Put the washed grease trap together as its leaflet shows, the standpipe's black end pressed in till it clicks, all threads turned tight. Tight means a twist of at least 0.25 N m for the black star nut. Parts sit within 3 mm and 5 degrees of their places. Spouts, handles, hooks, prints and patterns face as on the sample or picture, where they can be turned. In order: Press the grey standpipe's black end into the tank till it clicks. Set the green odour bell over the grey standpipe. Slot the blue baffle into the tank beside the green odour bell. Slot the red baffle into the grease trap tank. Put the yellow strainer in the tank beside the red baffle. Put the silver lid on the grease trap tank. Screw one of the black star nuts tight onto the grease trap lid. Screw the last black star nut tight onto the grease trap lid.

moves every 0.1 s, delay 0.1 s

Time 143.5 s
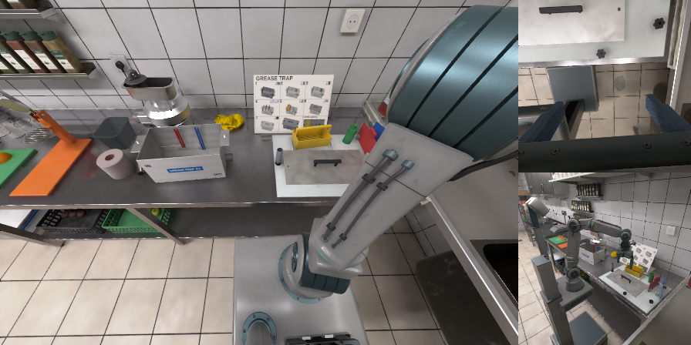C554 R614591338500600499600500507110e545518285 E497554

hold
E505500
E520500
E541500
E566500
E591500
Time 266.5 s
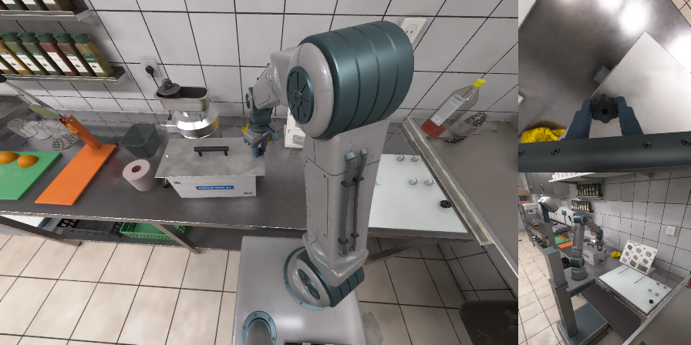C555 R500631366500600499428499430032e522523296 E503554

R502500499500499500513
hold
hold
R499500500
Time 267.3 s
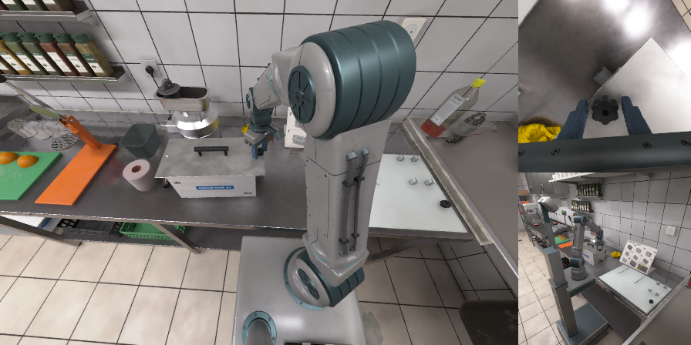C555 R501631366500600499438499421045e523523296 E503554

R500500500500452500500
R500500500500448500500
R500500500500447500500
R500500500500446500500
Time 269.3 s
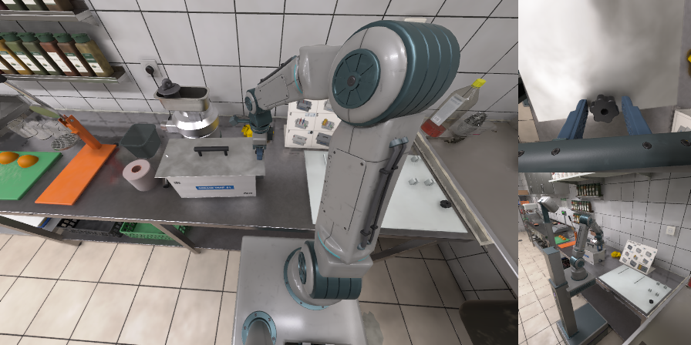C555 R501631366500600500492500600045e536524301 E503554

R500499500500447500500
R501500500500446500500e513503506
R500501500500448500500
R500500500500456500500
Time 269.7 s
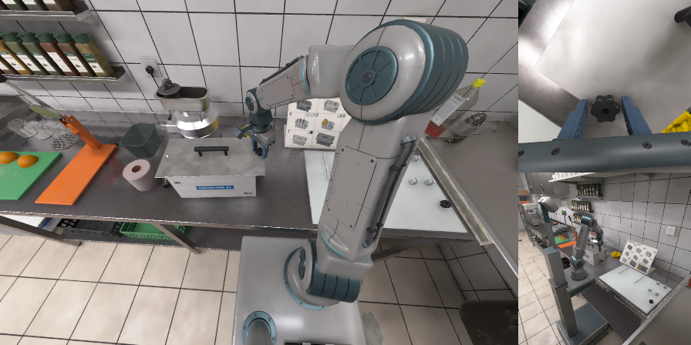C555 R501630366499600500423499564045e541525303 E503554

R500500500500466500500
R500500500500481500500
R500500500500493500500
hold
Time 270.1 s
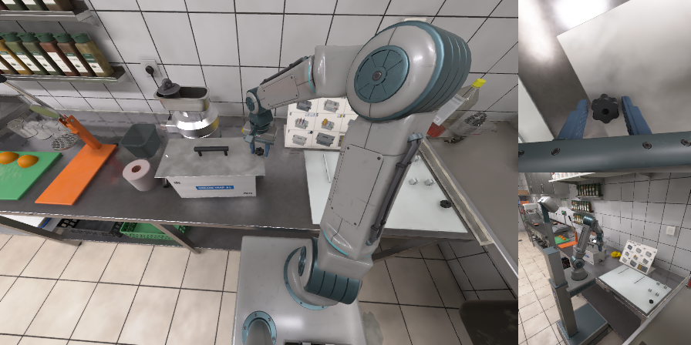C555 R500630366499600500404499527045e544525304 E503554

R500500500500500500484
hold
R501500500
hold
R501500500500503500500
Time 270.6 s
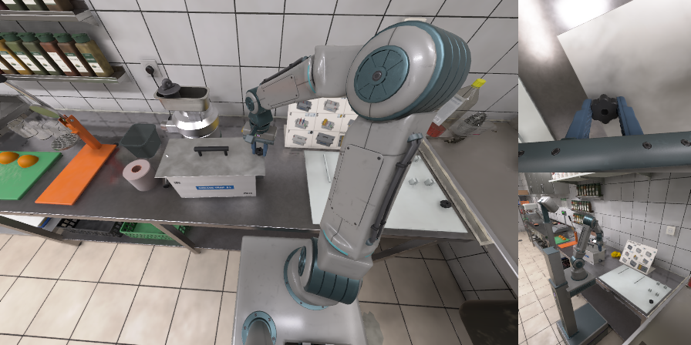C555 R500630366499600500404499527032e544525304 E503554

R501500500500514500500
R501500500500527500500
R501500500500540500500
R501500500500550500500
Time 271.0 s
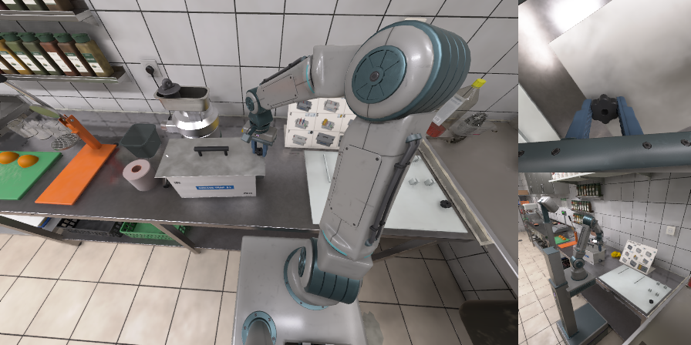C555 R500630366499600500411499545032e543525304 E503554

R501500500500554500500
R501500500500554500500
R501500500500554500500
R501500500500554500500
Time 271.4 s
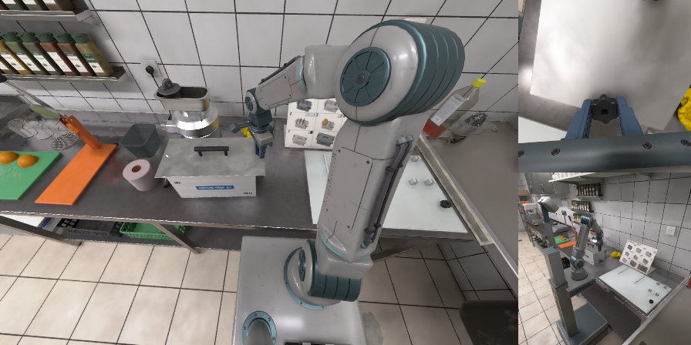C555 R500630366500600500467500594032e539524302 E503554

R501500500500554500500
R501500500500554500500
R501500500500554500500
R501500500500554500500
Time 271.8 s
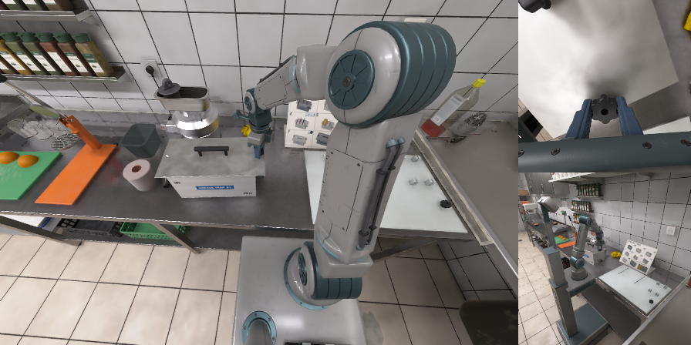C555 R500631366500600500545500589032e535524300 E503554

R501500500500554500500
R501500500500554500500
R501500500500554500500
R501500500500554500500
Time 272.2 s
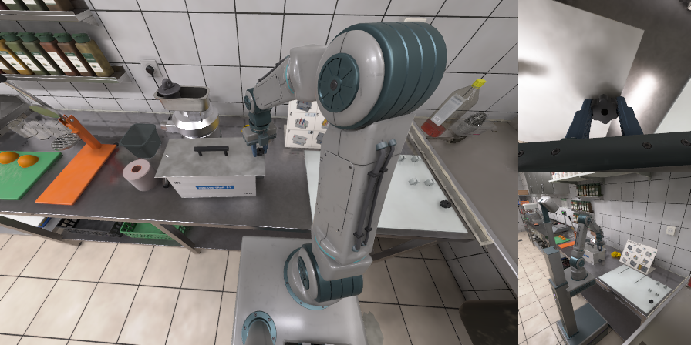C555 R500631366501600499595500530032e531523299 E503554

R501500500500554500500
R501500500500554500500
R501500500500554500500
R501500500500554500500
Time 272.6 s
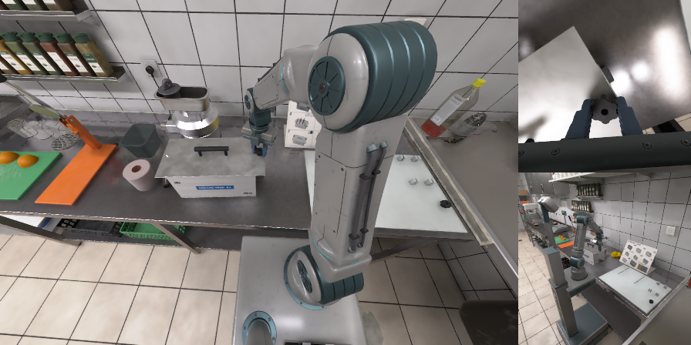C555 R500631366501600499588499452032e529523298 E503554

R501500500500554500500
R501500500500554500500
R501500500500554500500
R501500500500554500500
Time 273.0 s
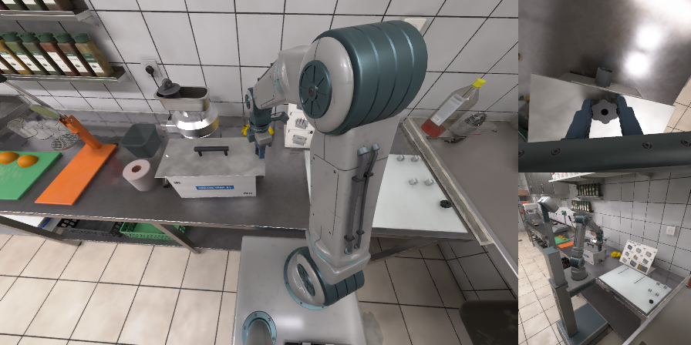C555 R500631366500600498526498404032e526523297 E503554

R501500500500554500500
R501500500500552500500
R501500500500545500500
R501500500500535500500
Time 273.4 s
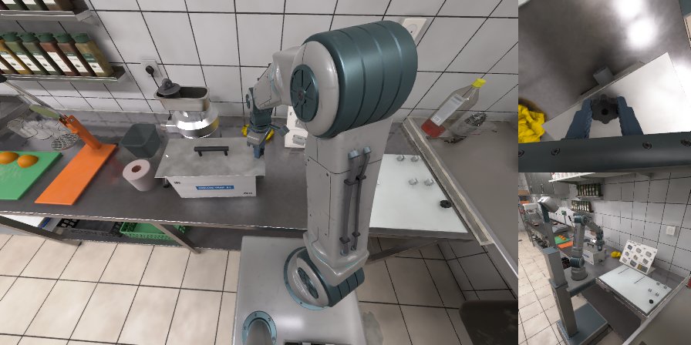C555 R500631366499600499450499414032e523523296 E503554

R501500500500520500500
hold
hold
R501500500500500500513
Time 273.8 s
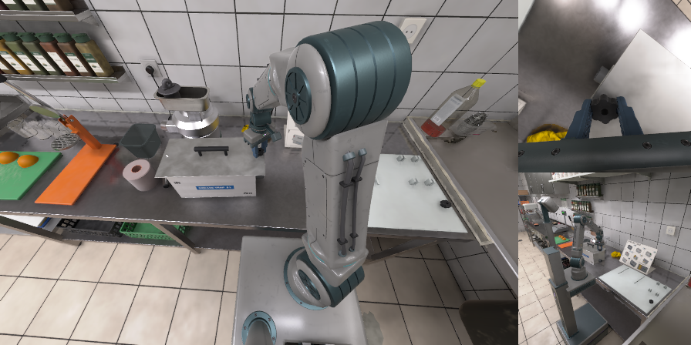C555 R500631366499600499424499435032e522523296 E503554

hold
hold
hold
R500500500500497500500
